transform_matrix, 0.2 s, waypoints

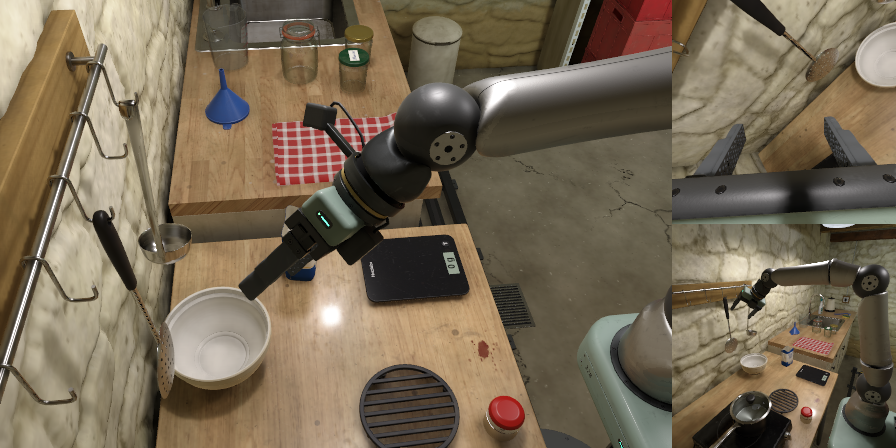R 648 36 528, 69 11 -71, -45 -71 -55, 81. Base. Camera 629 408 1002, -8 -67 -74, -99 11 1
matrix: 0.563 -0.449 0.693 0.648 -0.698 -0.707 0.109 0.036 0.442 -0.545 -0.712 0.528; gripper: 0.081
base: 0.000 0.000 0.000

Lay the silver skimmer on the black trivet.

matrix: 0.492 -0.291 0.821 0.691 -0.602 -0.794 0.079 0.021 0.629 -0.533 -0.566 0.503
